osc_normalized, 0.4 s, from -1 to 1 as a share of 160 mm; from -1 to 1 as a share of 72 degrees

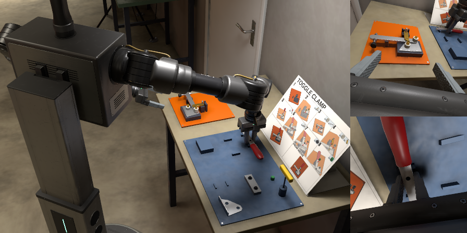R 456 -549 886, 0 0 -100, -63 77 0, 22. L 489 -107 965, 42 -81 -41, -89 -46 0, 110. Camera -900 -823 2086, 71 33 -62, 41 -91 -2

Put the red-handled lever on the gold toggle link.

[0.034, 0.063, 0.125, 0.001, 0.000, 0.060, 0.81, 0.000, 0.000, 0.000, 0.000, 0.000, 0.000, -1.00]
